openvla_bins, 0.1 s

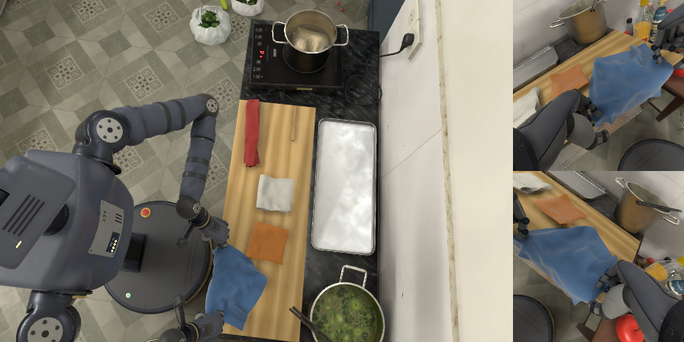R -149 455 1143, -16 10 98, 99 -1 16, 16, tips 15 25 125, 15 68 126, 7 43 74, -10 41 66, -21 39 60. L -145 248 1210, -21 50 84, -95 -31 -5, 17, tips 15 -24 125, 15 -69 125, 7 -44 75, -10 -40 66, -22 -39 60. Base. Camera 2007, 1 -31 -95

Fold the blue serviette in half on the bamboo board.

132 129 127 128 128 128 44 128 128 128 127 128 128 128 128 128 128 128 128 128 128 128 129 129 128 128 128 128 48 128 128 128 128 128 128 128 128 128 128 128 128 128 128 128 128 128 128
